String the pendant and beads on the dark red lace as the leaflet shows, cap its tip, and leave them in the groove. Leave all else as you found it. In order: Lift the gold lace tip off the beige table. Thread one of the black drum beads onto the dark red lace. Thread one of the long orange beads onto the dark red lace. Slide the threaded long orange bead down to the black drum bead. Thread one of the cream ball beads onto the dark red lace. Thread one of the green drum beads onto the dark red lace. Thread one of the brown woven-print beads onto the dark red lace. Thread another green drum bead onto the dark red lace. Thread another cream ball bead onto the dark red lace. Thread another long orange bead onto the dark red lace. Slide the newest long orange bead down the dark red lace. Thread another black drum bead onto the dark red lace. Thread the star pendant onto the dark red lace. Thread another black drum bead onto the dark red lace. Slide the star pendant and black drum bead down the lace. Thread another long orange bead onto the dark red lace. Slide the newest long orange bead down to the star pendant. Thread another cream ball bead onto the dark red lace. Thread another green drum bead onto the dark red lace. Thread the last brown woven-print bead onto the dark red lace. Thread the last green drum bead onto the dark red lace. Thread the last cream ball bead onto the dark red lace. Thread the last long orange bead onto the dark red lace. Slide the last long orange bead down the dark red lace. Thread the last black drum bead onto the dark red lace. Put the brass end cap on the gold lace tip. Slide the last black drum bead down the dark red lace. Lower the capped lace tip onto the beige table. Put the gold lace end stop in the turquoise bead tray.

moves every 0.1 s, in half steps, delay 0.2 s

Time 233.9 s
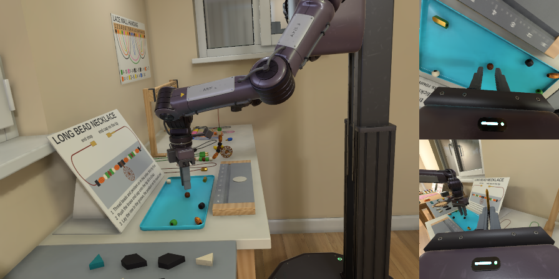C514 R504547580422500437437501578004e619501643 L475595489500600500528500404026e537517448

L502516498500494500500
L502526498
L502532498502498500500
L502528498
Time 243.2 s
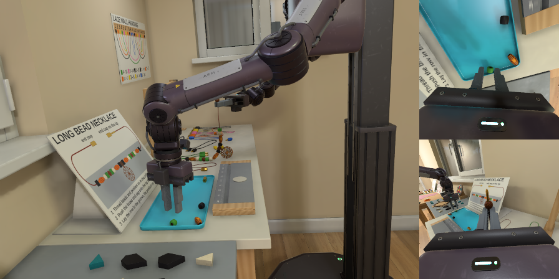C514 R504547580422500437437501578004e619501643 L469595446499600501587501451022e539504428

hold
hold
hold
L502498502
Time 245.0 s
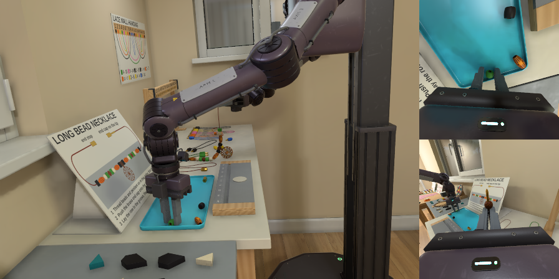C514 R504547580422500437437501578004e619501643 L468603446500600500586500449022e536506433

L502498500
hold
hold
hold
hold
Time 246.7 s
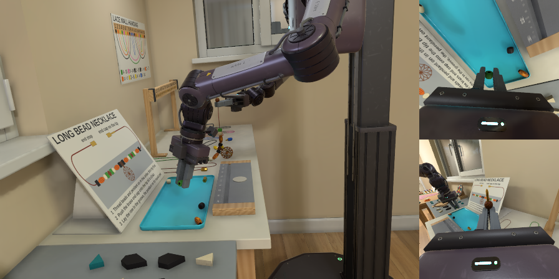C514 R504547580422500437437501578004e619501643 L474584471467595502564523427017e551502418

L532448603498532538500e505492491
L528450598498530538500e494500503
L527452594498528536500e485510513
L527452590497528534500e474518525
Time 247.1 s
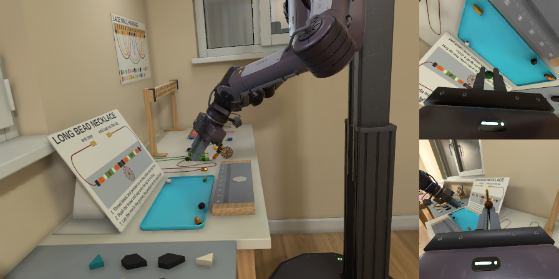C514 R504547580422500437437501578004e619501643 L482572496442580512534537414017e556500415

L529450594498530536500
L530448600498530540500
L532444605498532542500
L537440613496534545500
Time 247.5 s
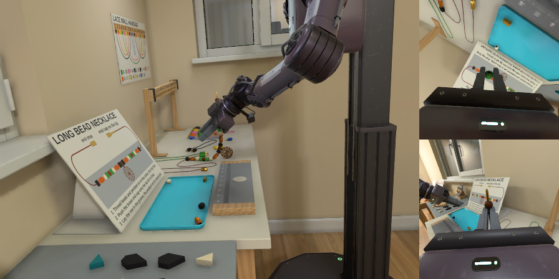C514 R504547580422500437437501578004e619501643 L488562517427563526503541409017e551504420

L540438619496534545500e475546575
L542438619498534544500e475536573
L541438617498536544500e477526569
L545440616496536545500e476518565
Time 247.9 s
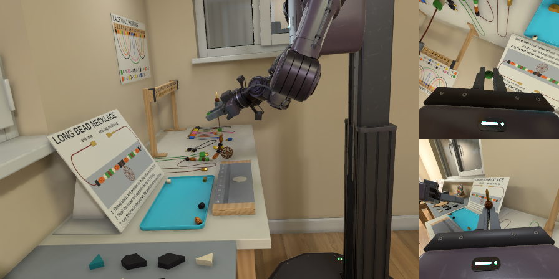C514 R504547580422500437437501578004e619501643 L496549542419539545467534412017e545515436

L541446609498534540500e474510559
L531454595498530536500e471502551
L511470575497526530500e467492537
L491486557498522524500e468484525
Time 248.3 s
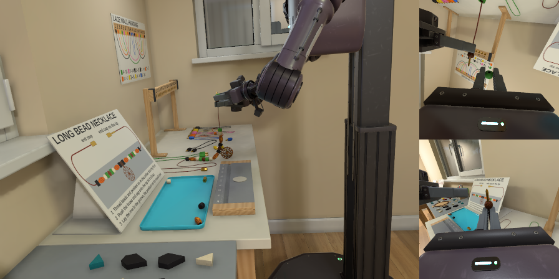C514 R504547580422500437437501578004e619501643 L505536568425514565437516424017e540520450

L486496538500516516500e475486516
L488500519499508508500e485490510
L493500507500504504500
L498498500
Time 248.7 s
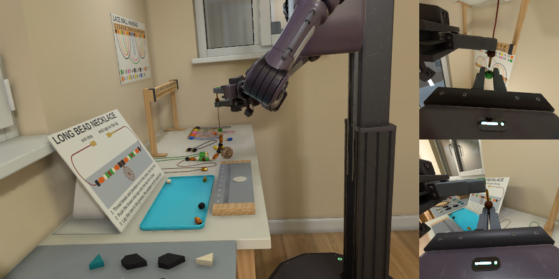C514 R504547580422500437437501578004e619501643 L505532582435501576424501435017e534518457

hold
hold
hold
hold
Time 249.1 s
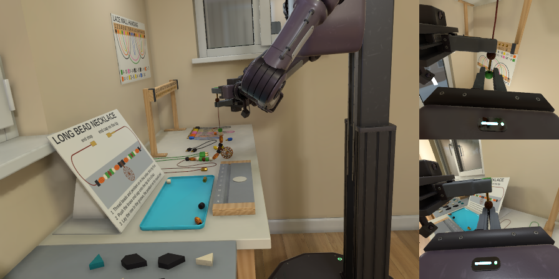C514 R504547580422500437437501578004e619501643 L504532583437500577423500437017e533517458

hold
L504498496
hold
hold
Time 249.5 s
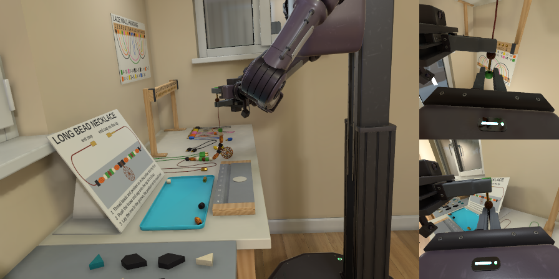C514 R504547580422500437437501578004e619501643 L504532583437500577423500437017e533517458

hold
L502504498
L502508500
L504512500
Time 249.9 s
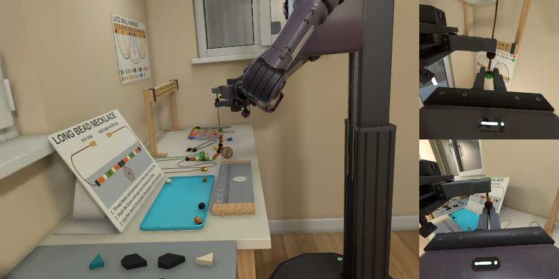C514 R504547580422500437437501578004e619501643 L504532583437500577423500437017e533517458

L502514498
L502512496
L502508498
L502504498
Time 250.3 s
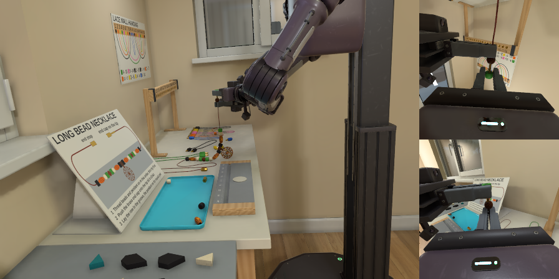C514 R504547580422500437437501578004e619501643 L504535583436500577423500436017e534518458

hold
hold
L502500498500500500510
L502500498500500500506
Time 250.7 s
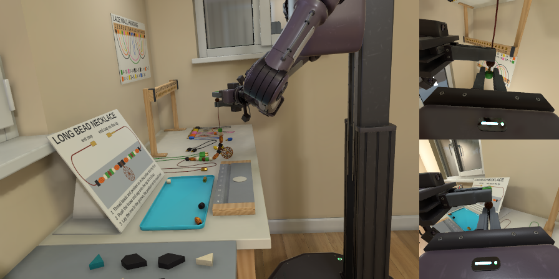C514 R504547580422500437437501578004e619501643 L504536583437500577423500437017e534518458

hold
hold
hold
hold
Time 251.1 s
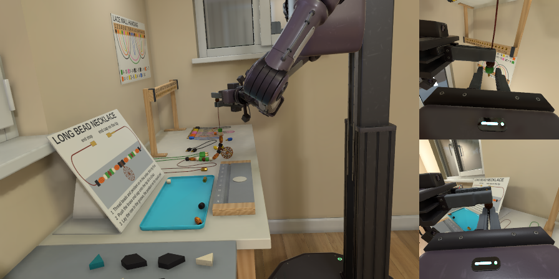C514 R504547580422500437437501578004e619501643 L504537583437500577423500437027e534519458

L502496496
L504492496498500502500
L504490498496500502500
L502488498
